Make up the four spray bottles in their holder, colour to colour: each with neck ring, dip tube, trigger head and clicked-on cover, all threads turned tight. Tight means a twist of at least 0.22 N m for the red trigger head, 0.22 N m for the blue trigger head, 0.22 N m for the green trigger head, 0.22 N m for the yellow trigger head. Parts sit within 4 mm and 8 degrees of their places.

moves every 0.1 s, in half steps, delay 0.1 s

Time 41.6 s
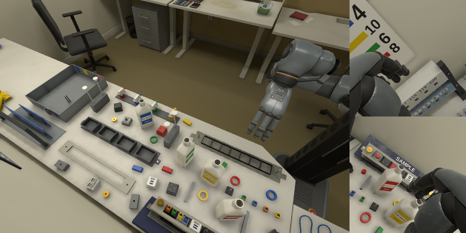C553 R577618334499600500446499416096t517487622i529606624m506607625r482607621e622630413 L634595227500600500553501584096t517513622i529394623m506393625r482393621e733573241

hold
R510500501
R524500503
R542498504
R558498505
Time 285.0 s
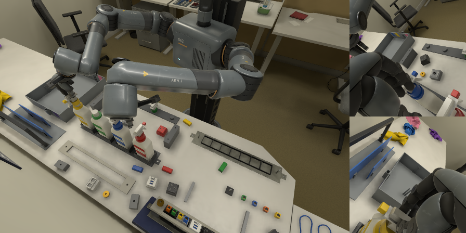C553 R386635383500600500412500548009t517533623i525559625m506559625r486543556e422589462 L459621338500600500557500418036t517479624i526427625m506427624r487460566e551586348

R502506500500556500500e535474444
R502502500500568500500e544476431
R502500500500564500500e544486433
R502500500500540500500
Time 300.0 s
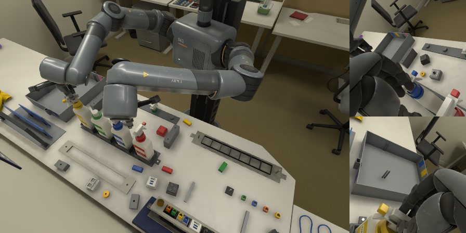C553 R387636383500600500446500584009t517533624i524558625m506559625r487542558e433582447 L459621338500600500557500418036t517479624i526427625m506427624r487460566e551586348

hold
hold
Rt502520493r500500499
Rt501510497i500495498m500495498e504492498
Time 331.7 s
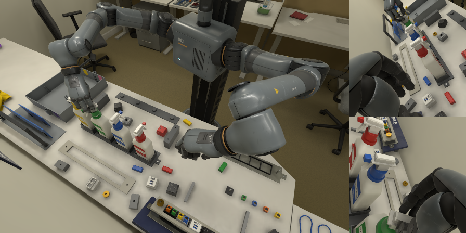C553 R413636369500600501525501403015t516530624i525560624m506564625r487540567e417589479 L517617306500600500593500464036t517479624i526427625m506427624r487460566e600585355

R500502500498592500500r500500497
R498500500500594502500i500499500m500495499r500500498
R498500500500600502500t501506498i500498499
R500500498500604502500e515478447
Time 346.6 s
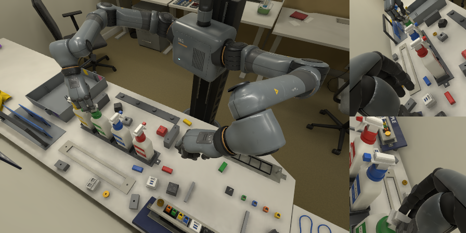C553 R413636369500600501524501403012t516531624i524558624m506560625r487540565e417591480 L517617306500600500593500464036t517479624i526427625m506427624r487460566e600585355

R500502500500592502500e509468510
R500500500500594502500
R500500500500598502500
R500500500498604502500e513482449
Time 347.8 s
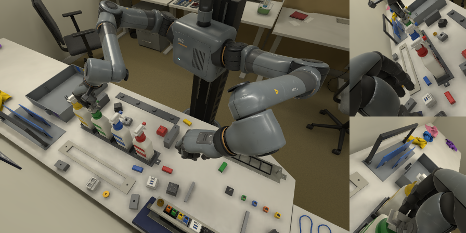C553 R413637369501600500408501539011t516531624i524557624m506560625r487540563e431581451 L517617306500600500593500464036t517479624i526427625m506427624r487460566e600585355

R502496502500556500500t505518495m500488495e551484451
R502496500500554500500t507520494m500487494e549494453
R502496500500554500500t509521493m500485493r500500499e549504453
R504496500500544500500t511523492e540508462
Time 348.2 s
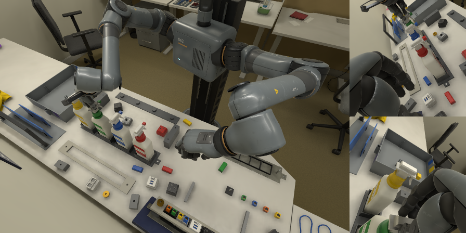C553 R413637369500600500433500574011t511530624i524554623m506562626r487541562e442577440 L517617306500600500593500464036t517479624i526427625m506427624r487460566e600585355

R504496502500524498500t513524492m500482492
hold
Rt514526491m500480491r500500499
Rt515527490i500498499m500480490
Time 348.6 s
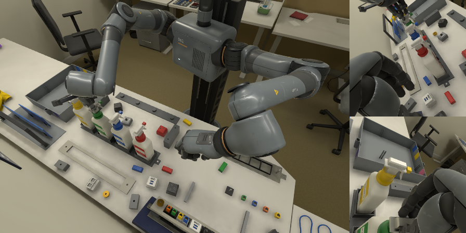C553 R413637369500600501448499586012t510530623i524553623m506564627r487541561e447578435 L517617306500600500593500464036t517479624i526427625m506427624r487460566e600585355

Rt509515496i500499499m500488495 Lt500499500i500501500m500501500
Rt500501500i500499500m500499500r500500501e506498498
Rt499499500i500501500m500501500r500500501
Rt500498500i500502500m500502500
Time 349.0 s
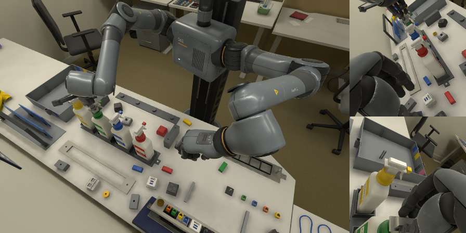C553 R413637369500600501448499586012t510530624i524553623m506564627r487541560e447578435 L517617306500600500593500464035t517479624i526427625m506428624r487460566e600585355

R500498500498502500500t500498500i500503500m500503500
Rt500497500i500503501m500503500
Rt502494500i501510501m500506499r500500502
Rt505491500i501515501m500508498r500499504
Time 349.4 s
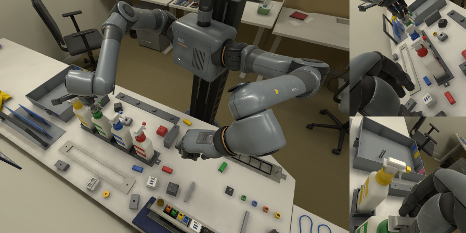C553 R413636369500600500449500586018t510527624i524556623m506567627r487541561e448577435 L517617306500600500593500464034t517478624i526428625m506428624r487460566e600585355

Rt505494500i501514501m500506498r500499504
Rt504497500m500503499r500499503
Rr500500502
Rm500499500
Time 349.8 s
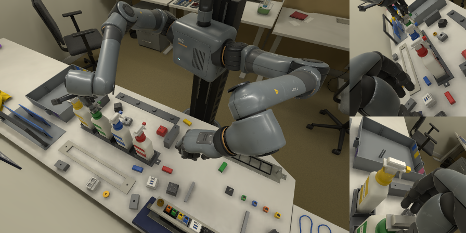C553 R413636369500600500449500586036t515520624i526571625m506574625r487540565e448577435 L517617306500600500593500464034t517478624i526428625m506428624r487460566e600585355

Rt501500500i500501500
Re508496496
Rt501501500
R500498500 L500498500
R498490502 L506506502
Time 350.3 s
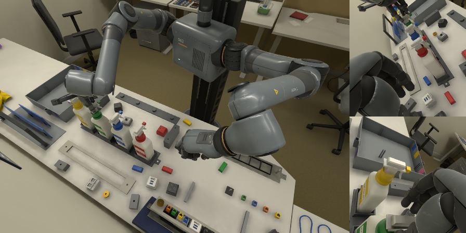C553 R413636369500600500450500586037t517520624i526573625m506573625r487540566e449577434 L517617306500600500593500464034t517478624i526428625m506428624r487460566e600585355

R498470502 L517522509500502500500
R489458519 L531544516500506500500
R471458548e478458543 L547564523500510500500
R454466575e466450566 L558576529498512500500
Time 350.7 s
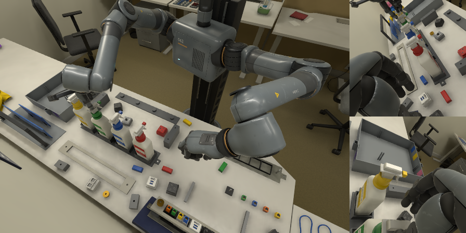C553 R412631371500600500449500586036t517520624i526573625m506573625r487540566e448574436 L520622308500600500593500462034t517478624i526428625m506428624r487460566e603586357

R447476587e460454576 L558578531498512500500
R443484591e462462578 L558580531500512500500
R443488589 L558582529502512500500
R443490587 L560584529500512500500
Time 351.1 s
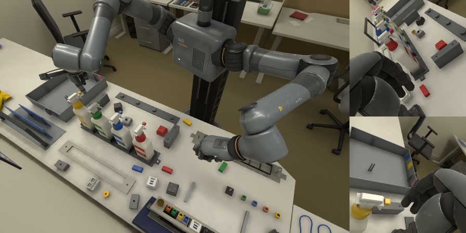C553 R401625388500600499449500586036t517521624i526573625m506573625r487540566e440564452 L533639314500600500589500454034t517478624i526428625m506428624r487460566e613587364

R443490587 L558584527500512500500
R445490589 L556586527500512498500
R443490591 L552588527500512498500
R443492589502500500500 L547588523500512500500
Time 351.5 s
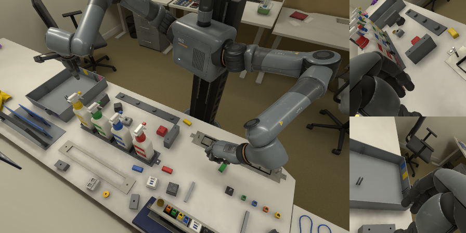C553 R389623407500600499449501586036t517521624i526573625m506573625r487540566e434561470 L546658320500600500584500446034t517478624i526428625m506428624r487460566e619588369

R443490589 L545588521500512500500
R445490587 L539580518500510500500
R447490585 L529560514500508500500
R452492577 L519536509
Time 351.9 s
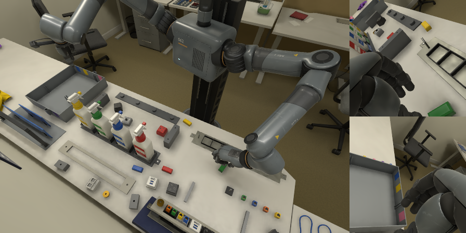C553 R376621427500600500449500586036t517521624i526573625m506573625r487540566e430562486 L556677325500600501579501439034t517478624i526428625m506428624r487460566e620589369

R465496558e498504536 L508514504
R478498535 L502502500
R491496513
hold
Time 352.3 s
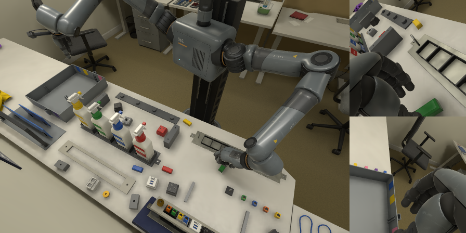C553 R368620440500600500449500586036t517521624i526573625m506573625r487540566e429564496 L558681327499600500578501437034t517478624i526428625m506428624r487460566e619589369

hold
R500500500
L500506500
L500522502500502500500
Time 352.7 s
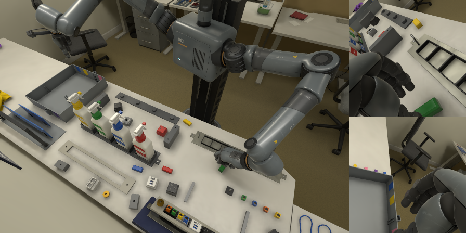C553 R368620440500600500449500586036t517521624i526573625m506573625r487540566e429564496 L558681326500600501578501438034t517478624i526428625m506428624r487460566e619589369

L502536502500504500500
L504546502
L502546502
L500538500
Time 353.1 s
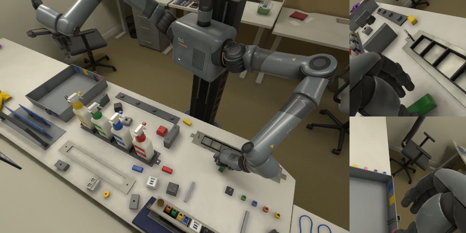C553 R368620440500600500449500586036t517521624i526573625m506573625r487540566e429564496 L559688327500600501577501436034t517478624i526428625m506428624r487460566e618591366

L500526500
L500512500
hold
hold
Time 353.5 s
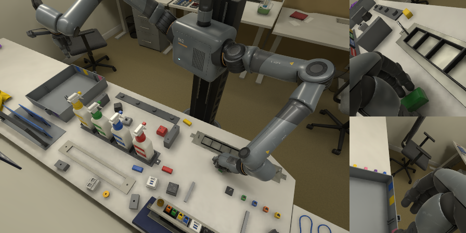C553 R368620440500600500449500586036t517521624i526573625m506573625r487540566e429564496 L559694327500600501577501436034t517478624i526428625m506428624r487460566e616593364

L500502502t500497499i500502500m500502500
L500504500t500494499i500505500m500504500
L500506500t500495500m500504500
L500504500i500505500m500504500
Lt500497500i500505500m500504500
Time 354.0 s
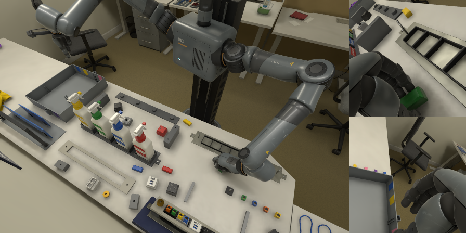C553 R368620440500600500449500586036t517521624i526573625m506573625r487540566e429564496 L559695327500600501577501436026t517474623i525432625m506431624r487460566e616593364

L500504500500502500500t500496500i500505500m500504500
Li500505500m500504500
L500504500500500500500t500495500i500505500m500504500
Lt500499500i500505500m500504500
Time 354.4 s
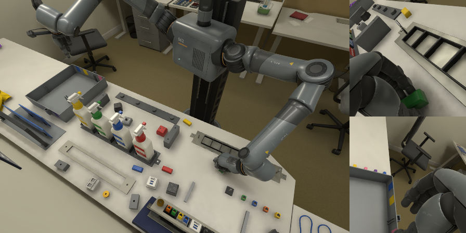C553 R368620440499600500449500586036t517521624i526573625m506573625r487540566e429564496 L559695327500600500576500435020t517473624i525437625m506436624r487460566e616593364

L498500502t500498500i500501500m500500499
L500482502t500493498i500502499m500501499r500500499
L498458500t501488497i500503498m500502499r500500497
L488428505500498500500t501488497i500505498m500504499
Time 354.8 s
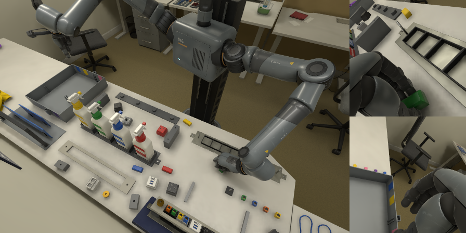C553 R368620440500600500449500586036t517521624i526573625m506573625r487540566e429564496 L559694327500600500577500436018t517473624i525438625m506437624r487460566e616593364

L476408509m500505498r500500497
L457408515500498500500i499507498r500500497
L439416520502496500500r500500497
L425428522r500500497
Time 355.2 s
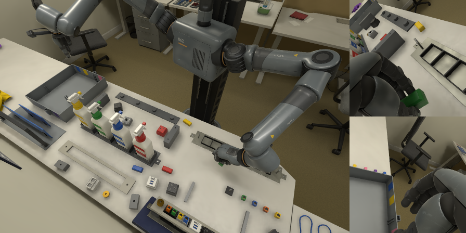C553 R368619440499600500449500586036t517521624i526573625m506573625r487540566e429564496 L553676328500600499578500437017t517471623i525438625m506437624r487460562e620588370

L415438525502498502500
L411442527500496502500r500499497
L411440527
L413440527500498500500
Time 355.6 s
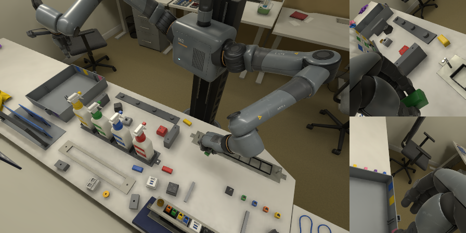C553 R368620440499600500449500586036t517521624i526573625m506573625r487540566e429564496 L536662334500600500579500439016t517471624i525438625m506437624r487460559e618588368

L413442527502498500500r500499499
L413442527502496502500e462498468
L413442525e456492468
L413440527500498502500
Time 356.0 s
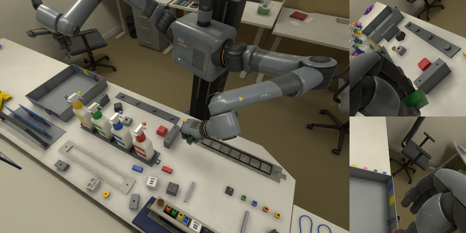C553 R368620440499600500449500586036t517521624i526573625m506573625r487540566e429564496 L516649339500600500581500441016t517471624i525438625m506437624r487458557e611588362

L413442527500496500500
L413442527
L413440527500498502500
L413442527500496502500
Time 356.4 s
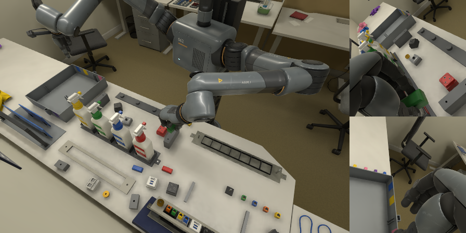C553 R368620440499600500449500586036t517521624i526573625m506573625r487540566e429564496 L497636345500600500582500443016t517471624i525438625m506437624r487458557e599586354

L413442527
L413440525500498500500e423478484
L413442527500498500500
L411446527500496502500
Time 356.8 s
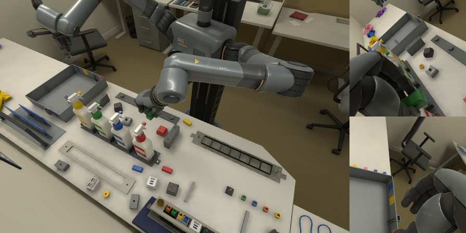C553 R368620440499600500449500586036t517521624i526573625m506573625r487540566e429564496 L478623350500600500583500444016t517471624i525438625m506437624r487458557e583583349

L409454527500496502500
L404470530500496502500e408484505
L400492530e407488511
L400514530500496502500e409498513
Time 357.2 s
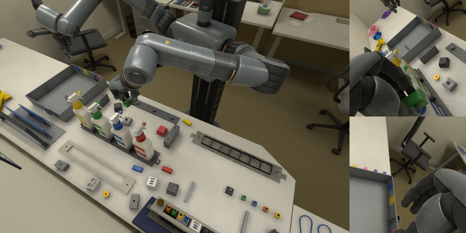C553 R368620440499600500449500586036t517521624i526573625m506573625r487540566e429564496 L458613356500600500585500447016t517471624i525438625m506437624r487458557e563579349

L401530528e411508515
L403538528e411514521
L405544527498496502500
L405544527
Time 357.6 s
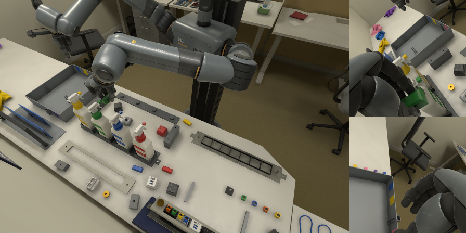C553 R368620440499600500449500586036t517521624i526573625m506573625r487540566e429564496 L436618363500600501586500448016t517471624i525438625m506437624r487458557e543580353

L411540525500496502500
L429534518
L453524511
L476512505
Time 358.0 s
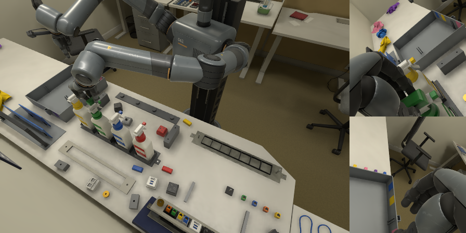C553 R368620440499600500449500586036t517521624i526573625m506573625r487540566e429564496 L417627368500600501587500450016t517471624i525438625m506437624r487458557e525586361

hold
hold
hold
L500516498500496500500e504496498
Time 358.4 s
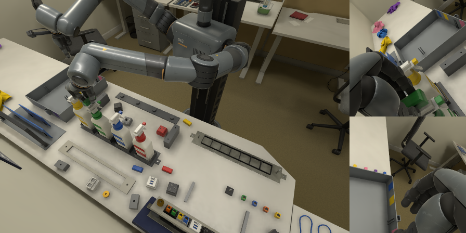C553 R368620440499600500449500586036t517521624i526573625m506573625r487540566e429564496 L414628369500600500587501451016t517471624i525438625m506437624r487458557e522587363

L498530498500494500500
L500530498
L500526498
L500522500
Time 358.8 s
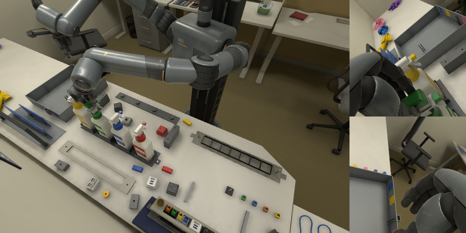C553 R368620440500600500449500586036t517521624i526573625m506573625r487540566e429564496 L414633369500600500588501453016t517471624i525438625m506437624r487458557e523588362

L500520500
L502518500
hold
hold
